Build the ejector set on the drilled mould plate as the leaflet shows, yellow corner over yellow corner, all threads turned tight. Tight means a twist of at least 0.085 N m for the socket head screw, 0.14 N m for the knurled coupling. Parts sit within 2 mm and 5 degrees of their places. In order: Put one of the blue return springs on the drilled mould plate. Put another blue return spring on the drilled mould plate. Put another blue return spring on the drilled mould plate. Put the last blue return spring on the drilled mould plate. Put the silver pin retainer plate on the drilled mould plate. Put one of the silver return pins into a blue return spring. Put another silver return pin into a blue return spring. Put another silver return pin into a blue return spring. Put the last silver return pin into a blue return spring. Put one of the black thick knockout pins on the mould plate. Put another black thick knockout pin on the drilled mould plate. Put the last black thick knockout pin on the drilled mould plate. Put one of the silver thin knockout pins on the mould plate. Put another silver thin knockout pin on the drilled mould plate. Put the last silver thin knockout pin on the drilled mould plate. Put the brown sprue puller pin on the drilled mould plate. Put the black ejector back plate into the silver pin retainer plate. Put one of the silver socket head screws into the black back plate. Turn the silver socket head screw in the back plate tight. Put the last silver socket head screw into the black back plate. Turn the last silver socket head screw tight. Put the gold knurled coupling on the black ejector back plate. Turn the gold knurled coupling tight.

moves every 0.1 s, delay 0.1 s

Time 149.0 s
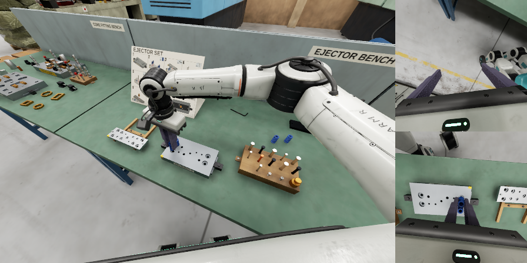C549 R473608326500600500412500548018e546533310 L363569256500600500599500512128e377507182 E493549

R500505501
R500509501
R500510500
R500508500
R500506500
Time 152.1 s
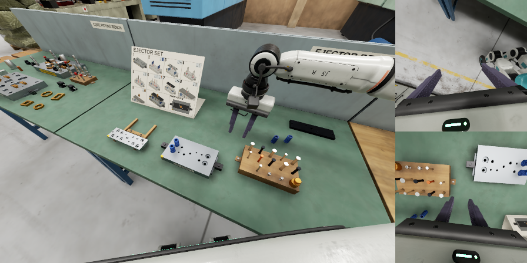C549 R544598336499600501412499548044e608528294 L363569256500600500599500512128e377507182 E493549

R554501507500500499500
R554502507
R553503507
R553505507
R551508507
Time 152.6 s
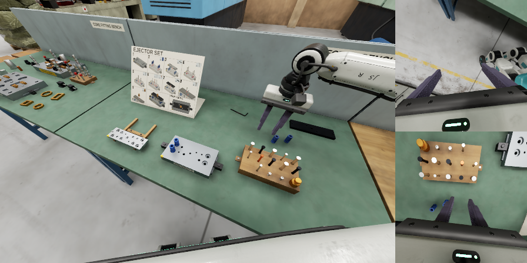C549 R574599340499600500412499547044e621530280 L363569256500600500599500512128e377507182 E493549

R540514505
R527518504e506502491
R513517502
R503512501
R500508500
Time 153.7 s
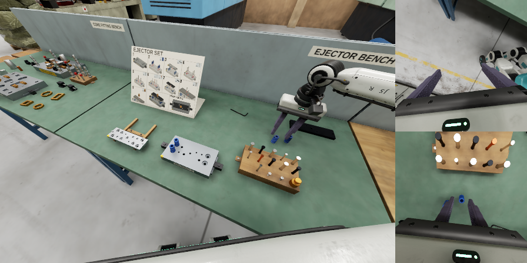C549 R587609342500600501412499548044e624533277 L363569256500600500599500512128e377507182 E493549

R500519503499500499500
R501518501
R500513500
R500508500
hold
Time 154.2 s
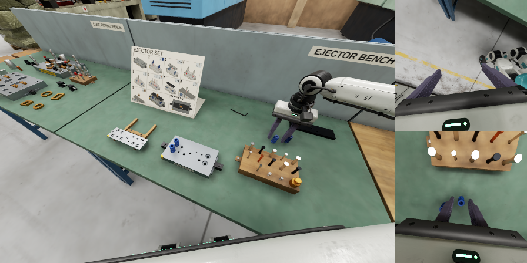C549 R587618343500600500412501548044e622535278 L363569256500600500599500512128e377507182 E493549

R500501500
R500500500501500500460
R500500500500500500460
R500500500500500500460
hold
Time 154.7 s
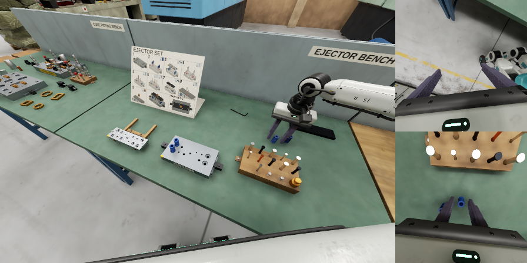C549 R587618343501600500412501548044e623535278 L363569256500600500599500512128e377507182 E493549

hold
R500500500500500500471
hold
hold
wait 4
R500488500
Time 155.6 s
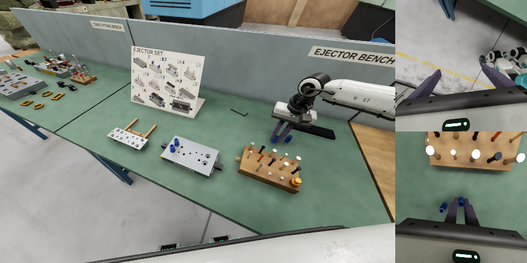C549 R587618343501600500412500548018e623535278 L363569256500600500599500512128e377507182 E493549

R499474500
R496464498
R490460496
R477463493
R464471490e492488510
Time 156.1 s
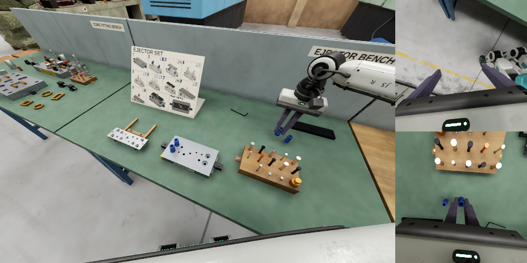C549 R582600341500600501412500548018e623531278 L362569256500600500599500512128e377507182 E493549

R456481487e489490514
R453488486e487491515
R452493485
R451495486
R451497486
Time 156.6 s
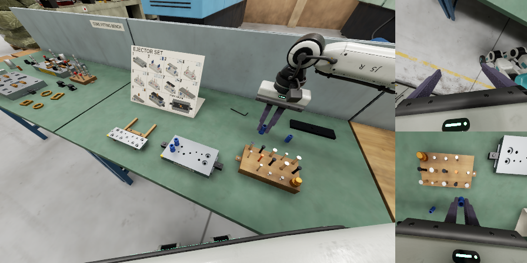C549 R556593334501600500412501548018e615525287 L363569256500600500599500512128e377507182 E493549

R451500485
R451501485
R451502486
R451504486
R452507486e466498520
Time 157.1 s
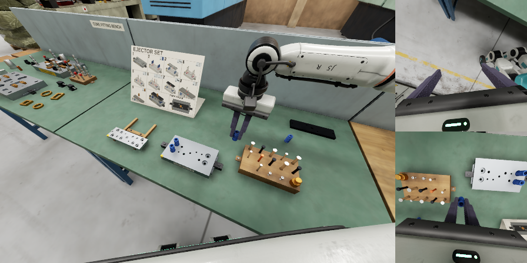C549 R529594325501600500412501548018e598524300 L363569256500600500599500512128e377507182 E493549

R454513486e465499518
R459519488500500501500
R471523492
R484523495
R494518498
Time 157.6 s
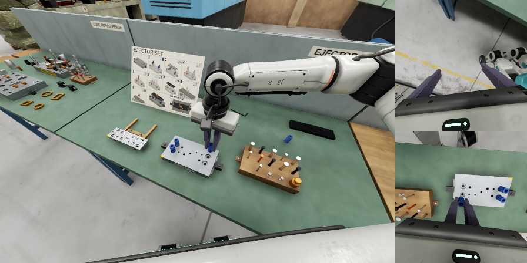C549 R510605320501600500412501548018e583528307 L363570256500600500599500512128e377507182 E493549

R499512500
R500507501
R501504500
hold
hold
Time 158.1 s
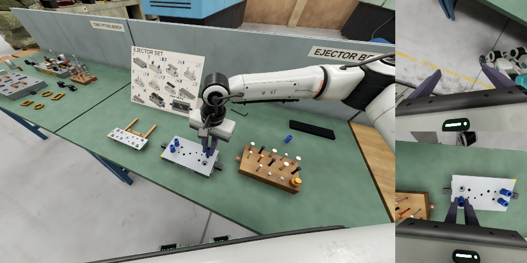C549 R510609320500600500412500548018e583530307 L363569256500600500599500512128e377507182 E493549

hold
R500505500
R500509500
R499510500500500501500
R499508500
R500506500
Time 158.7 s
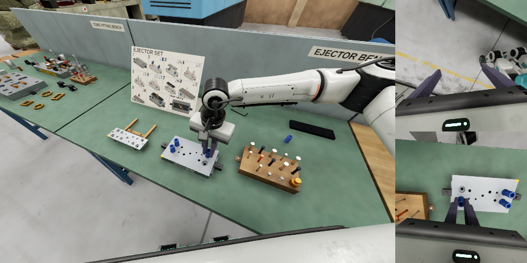C549 R510612320500600500412500548018e583533307 L363569256500600500599500512128e377507182 E493549

R500504500
R500502500
R500501500
hold
hold
R500501500500500500514
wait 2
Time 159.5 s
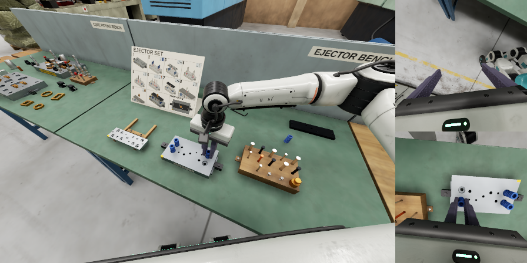C549 R510614320500600500412500548018e583533307 L363570256500600500599500512128e377507182 E493549

hold
hold
hold
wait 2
R500488500500500500512
R501476500
